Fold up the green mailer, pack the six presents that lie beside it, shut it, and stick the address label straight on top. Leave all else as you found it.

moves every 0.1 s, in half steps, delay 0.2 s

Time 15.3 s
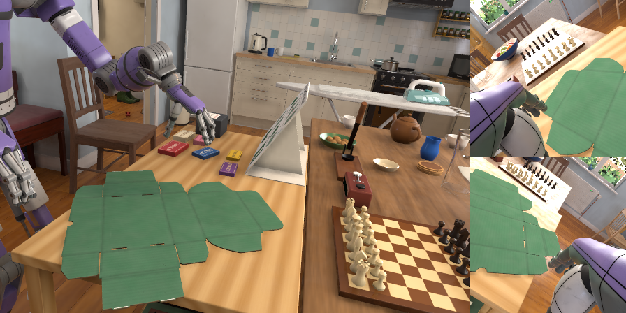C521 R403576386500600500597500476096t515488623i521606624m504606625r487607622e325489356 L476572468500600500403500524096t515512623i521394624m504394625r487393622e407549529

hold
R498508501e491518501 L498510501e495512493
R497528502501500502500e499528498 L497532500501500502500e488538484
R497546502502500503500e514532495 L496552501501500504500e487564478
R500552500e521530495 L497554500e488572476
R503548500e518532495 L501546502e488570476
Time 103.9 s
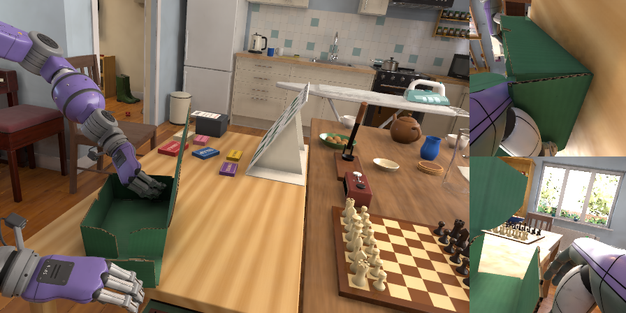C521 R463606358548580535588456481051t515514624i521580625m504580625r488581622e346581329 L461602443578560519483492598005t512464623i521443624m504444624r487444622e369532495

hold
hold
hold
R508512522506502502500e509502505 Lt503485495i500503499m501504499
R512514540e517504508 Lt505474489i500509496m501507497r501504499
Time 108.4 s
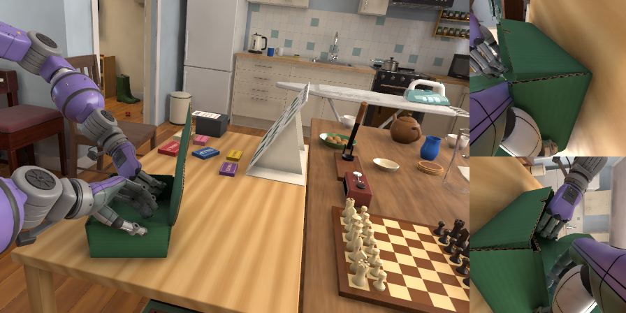C521 R465592393577561516491486599027t517522624i518567623m504561622r488565622e411544293 L461602444577560520481491598004t513463623i521445624m504445624r487445621e369532495

R512562492475518506500t500529491i504487498e515516532
R513564490477518507500 Lt505467483m501510495
R507504501502498501500t501531490i505484498m501499500 L506506502500500500500
Rt501532489
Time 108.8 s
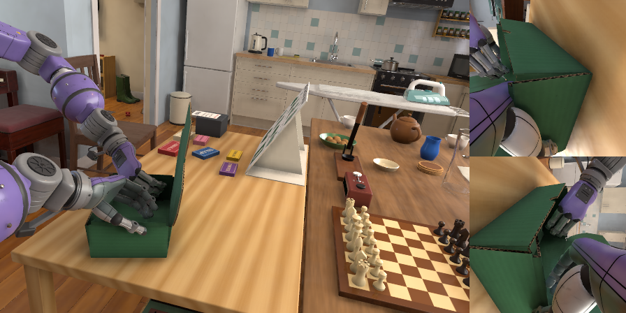C521 R465592393580560505495498600029t517522625i515569623m504563623r488565622e415544296 L461602444577560520481491598004t513463623i521445624m504445624r487445622e369532495

Rt501533488i504477495m501495499r500496500
Rt500533488i503476494m500495499
Rt500534487i503475493
R499510507t500535486i503475493m500497499
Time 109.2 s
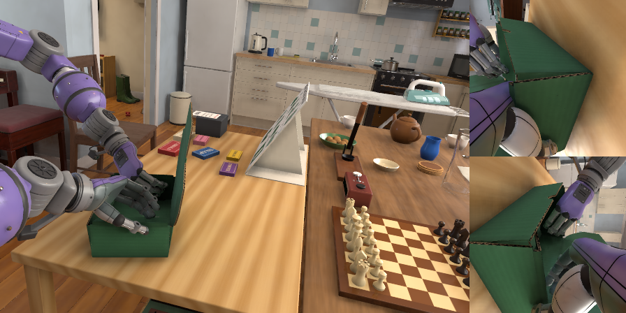C521 R466592392580559509493495600025t519526624i517571625m504561623r488564622e414543294 L461602445577561521481491598003t513463623i521444624m504445624r487445621e369531495

Rt500533487i502476493m500499500r500501500
R498506509t498520494i502486497m500507502r500506500
R499504507t496501499i501499499m500516503r500513500
Rt496492500i502506500r500513500
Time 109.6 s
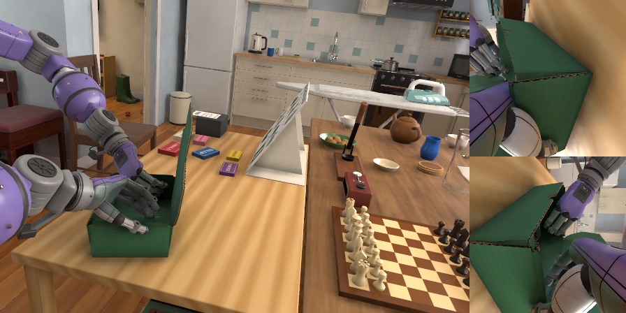C521 R466591392580559508493496600023t519525625i518571626m504557622r488562622e414543294 L461602445577560521481491598003t513463623i521444624m504445624r487445621e369531495

Rt495491500i502507500m500512501r500510500
R498504506t496492500i502508501
Rt498496499i503504500m500504500
Rt500499500i503502500
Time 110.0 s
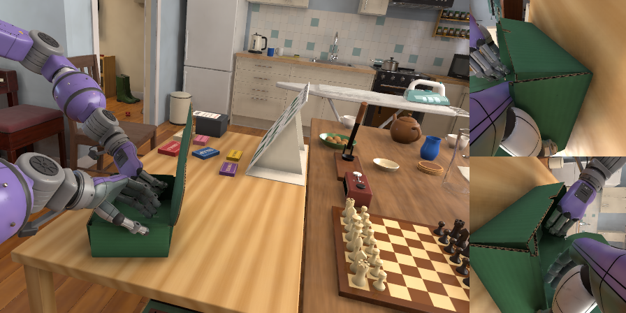C521 R466592393580560507494497600043t515517625i519577625m504575625r487577622e414543295 L461602445577560521481491598003t513463623i521444624m504445624r487445621e369531495

R502504501502498501500t501501500
R506510502506492505500t501502500
R509518502507490508500t501505500i500499500r500497500
R508524503499494504500t501510499i499495500m500498500r500495500
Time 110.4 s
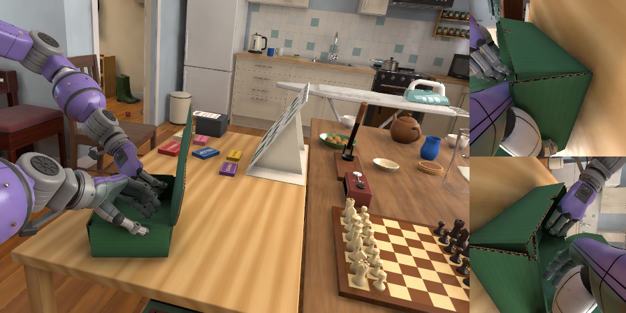C521 R466592393579560508492496600049t514514624i522579625m504577625r487578622e415543295 L461602445577560521481491598003t513463623i521444624m504445624r487445622e369531495

R505524504492498501500t501515498i499492499m500496499
Rt501512498
R500506503t502509499m500498500r500498500
Rt503505500i500499500
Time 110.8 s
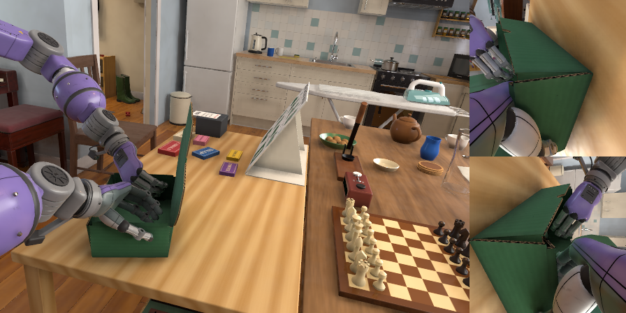C521 R467596393577562510489498599040t513519624i521575625m504574624r488573622e415543296 L461602445577560521481491598003t513463623i521444624m504445624r487445621e369531495

R499504504t503503500i500501500m500501501
R499506504498500499500t504510499i500498500m500499500
R500512503490502497500t504522495i499491499m500495499
R500516503485502496500t505534489i499484496m500491497
R500514503486504499500t506534489i499485496
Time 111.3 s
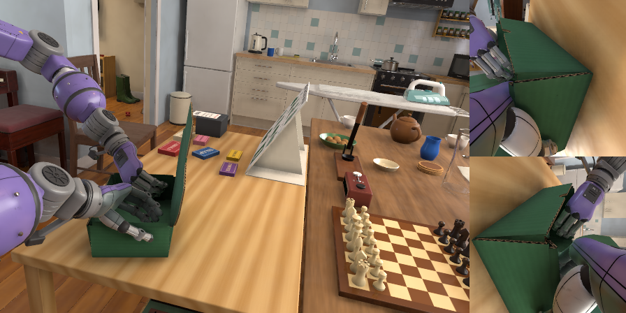C521 R467596393578562509489498599039t513519624i521574625m504574625r488571622e416543296 L461602445577560521481491598003t513463623i521444624m504445624r487445621e369531495

R499514504488506498500t507533488i500486496m500492498r500497500
R498514506492506501500i500486496r500494500
R499514504494506501500t509530489i500485496m500496500
R500514503494506501500
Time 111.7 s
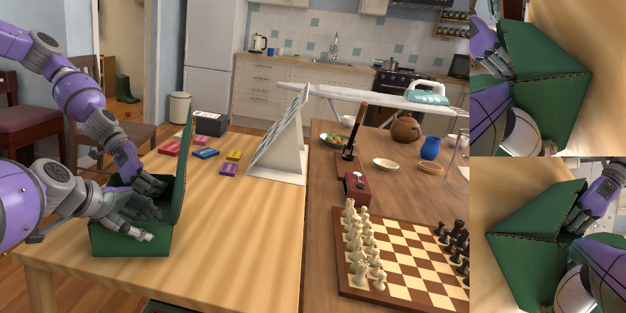C521 R468598392580560500493509599021t511529622i520566623m504564622r488571622e417543299 L461602445577560521480491598003t513463623i521445624m504445624r487445621e369531495

R502514501494506501500
R503514502496504502500m500499500
R504512501t511528489
R504512501500500503500t508528489
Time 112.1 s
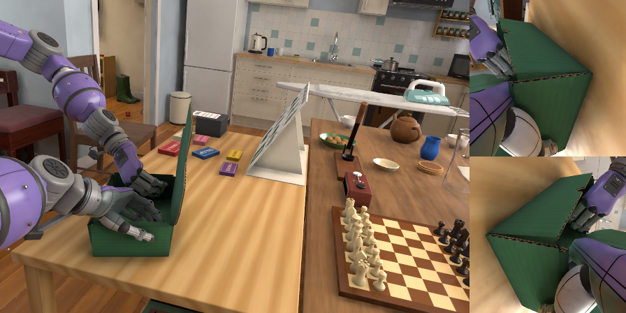C521 R468598391580560494498513599017t510531622i521565624m504561622r488565622e418544301 L461602445577560521480491598003t513463623i521444624m504445624r487445621e369531495

R504512501502498501500
hold
R504510501
hold
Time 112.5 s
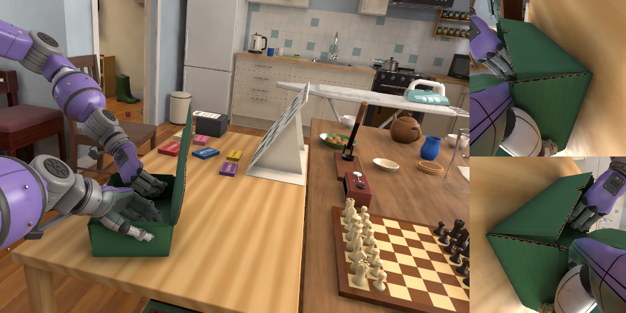C521 R468599391580560495497512599016t510531622i521565624m504561622r488565622e418544300 L461602445577560521480491598003t513463623i521444624m504445624r487445621e369531495

Rt509531488i499482495m500494499r500497500
Rr500495500
hold
hold
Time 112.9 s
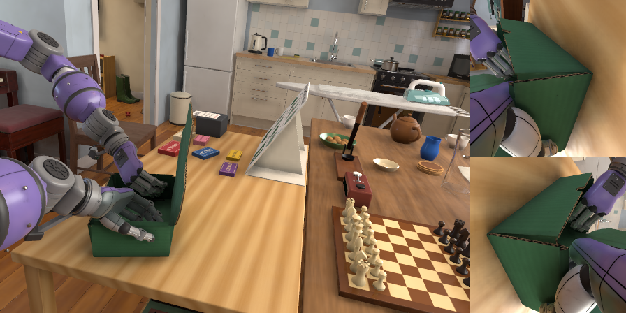C521 R468599391580560495497512599015t510532622i521565624m504561623r488565622e417544300 L461602445577560521480491598003t513463623i521445624m504445624r487445621e369531495

R505512504497502500500t508527490i500485495 L502506494498502499500
R509514505t504512497i500494498m500498499r500501500
R508516503499500502500t500499500i500501500m500501500
R504518501503496502500i500502500m500502500r500502500
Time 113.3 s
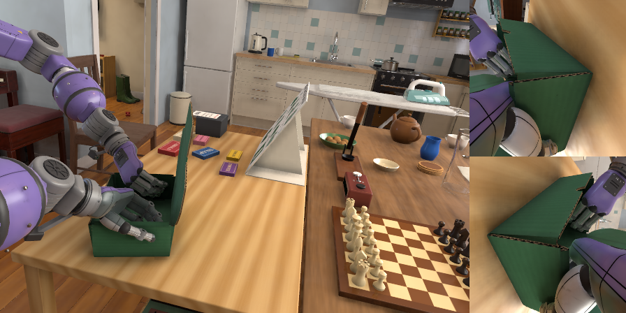C521 R468599391580560494498512599014t509532622i520564625m504560623r488561622e418544300 L461602445577561521480490598003t513463623i521445624m504445624r487445621e370531495

R503518500t501499500i500503501m500503501r500503500 Lr500502500
Rt507500501i501503501m500501502r500496500
Rt507499502m500499502
Rm500497501r500494500
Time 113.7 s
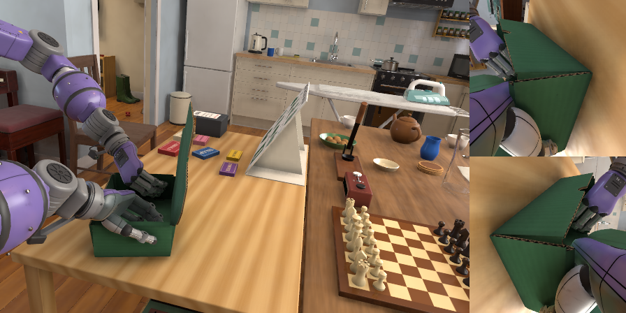C521 R468600391579561497495511599020t508529623i520566625m504562623r488563622e417544300 L461602445577561522480490598003t513463623i521445624m504445624r487445622e370531495

Rt502512497i500493498m500499499r500501500
Rt502527491i499485496m501496498
Rt504534485i499480493m501492496
Rt504531486m501491496
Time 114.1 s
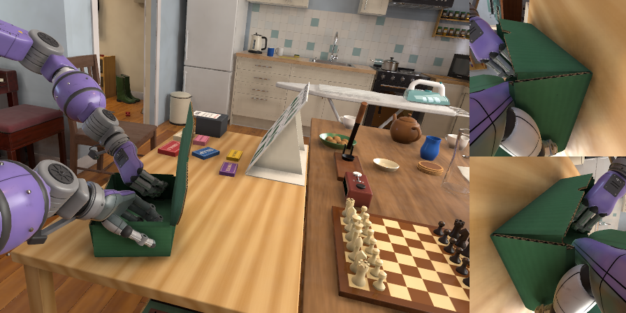C521 R469600391579562498495511599020t514529624i521567625m504562625r488558622e418544300 L461602445577560522480490598003t513463623i521445624m504445624r487445622e370531495

hold
Rt504527488
hold
Rm500491496
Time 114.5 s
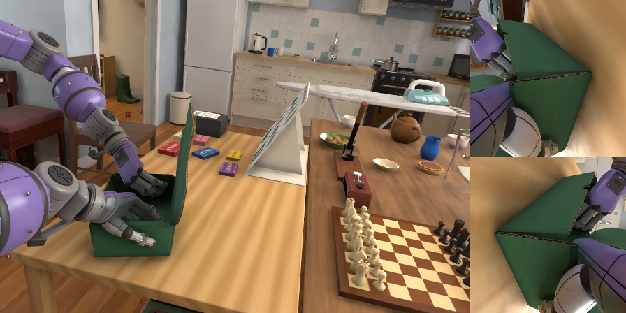C521 R469601391579561496496511599012t512535622i520563624m505561624r487560622e417544300 L461602445577560522480490598003t513463623i521445624m504445624r487445622e370531495

L502504494496504499500t504470485i499508496m501509495r500501500
L502500494489506501500t503474488i500506497m501507496r501500500
L503496492482510503500t502477491i500503499m501506497r500499500
L502500494479520501500t502480492i500502500m500505498
L499506494478526495500t501481493i500501500m500505498r500501499
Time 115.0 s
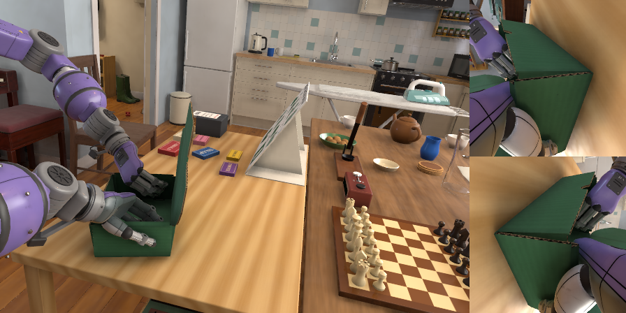C521 R469601391579561496496511599012t512535622i520563624m504560624r487560622e417544300 L461602445576562519481493598004t513464623i520445623m504445624r487445622e370530495

L497510495484522495500t501482493i500499500m500504498r500504498
L497516498489514494500t501482493m500502498
L498520496498506493500t501481494i500502499m500501499r500501500
L500524497506496492500t504481494i500502499
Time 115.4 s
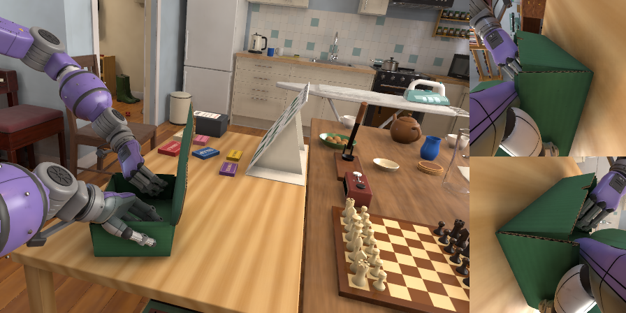C521 R469601391579561496496511599011t512535622i520563624m504560624r487560622e417544300 L462602444577564503492505600007t513468624i521445624m504446624r487446621e370529495

L501528496509492492500t504482495r501501500
Rt503527488i500485495 L502528491510490490500m500501500
L502520491507496495500
L501512493501500498500t505485496
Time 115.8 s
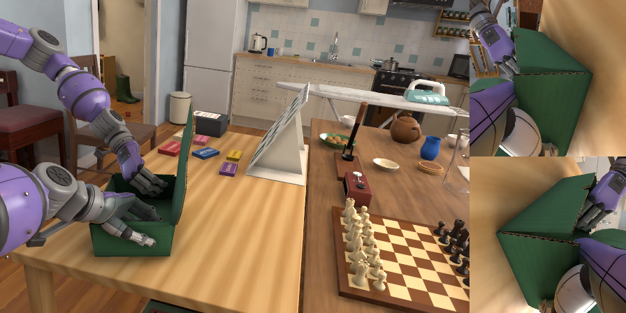C521 R469601391579561496496511599011t512535622i520563624m504560624r487560622e417544300 L462602445577563509487501599006t512466624i521446623m504446624r487446621e370530495

L503508492r500502499
hold
hold
hold
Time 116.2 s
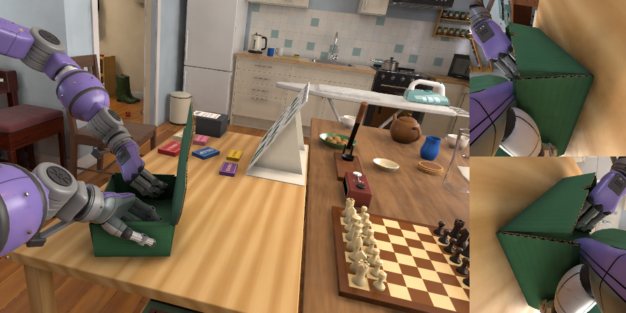C521 R469601391579561496496511599011t511535622i521562624m504560624r487560622e417544300 L462603445576564514484497599006t511466624i521445623m504446624r488446621e371529495

L502502497492512497500i500500501
L503494500488522496500r500501500
L502496501488526496500t504485495
R501504506 L500502500490524497500t501484495i500501499
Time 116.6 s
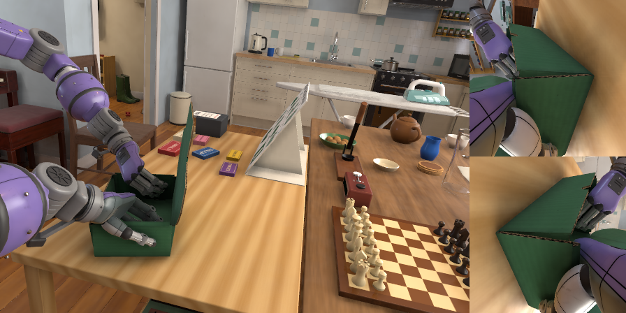C521 R469601391579561496496511599011t511535622i521562624m504560624r487560622e417544300 L462602445576563511487499599006t512467624i521445623m504446624r488446621e370529495

L498510499494518498500
L498516499498512496500t499483495i500501499m500501500
L500522497503508492500
L498526499505506491500t502482494
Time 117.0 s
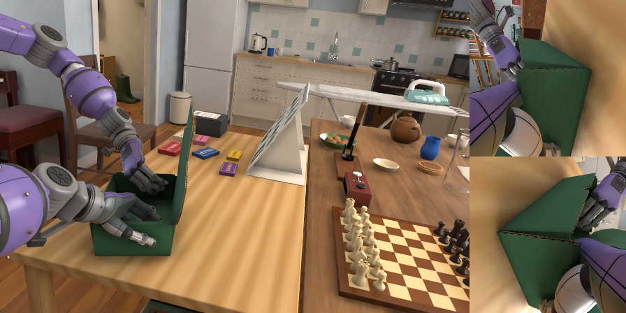C521 R469601391579561496496511599010t511536622i521562624m504560624r487560622e417545300 L462601445577564497500505600009t514469625i521444624m504446624r488447621e373526495

Rt503525489m500491496 L498526499
L498524499501506493500
Lt503483495
L500524497
